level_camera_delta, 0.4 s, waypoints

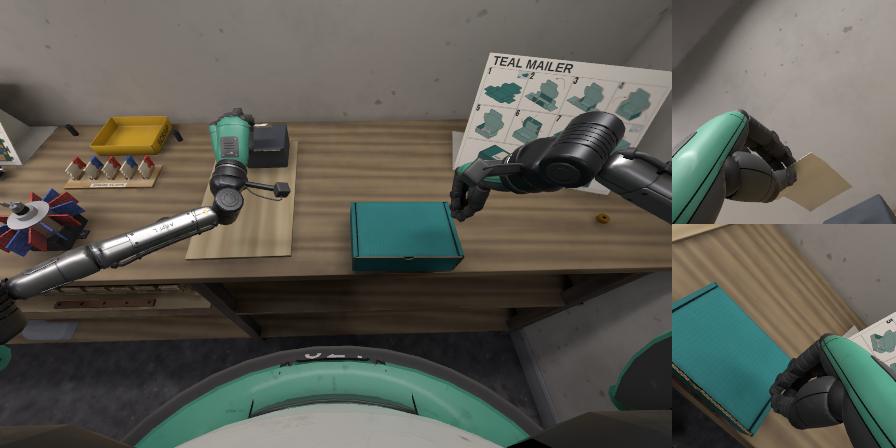R 232 400 298, 3 99 -14, -20 14 97, 0, tips 15 41 124, 21 51 126, 5 50 124, -12 51 121, -28 87 109. L -198 380 528, -4 42 91, 2 91 -42, 0, tips 15 -43 124, 21 -54 125, 4 -54 125, -12 -49 121, -27 -51 109. Base. Head -1 55. Camera 1436, 0 83 57, 100 0 0

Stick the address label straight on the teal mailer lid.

R500500500500500500501t500502498i500498499m500500500r500500500l500501500 L550476446504506507500t502488495i500507497m500504498r500500500l500499500 B500500500
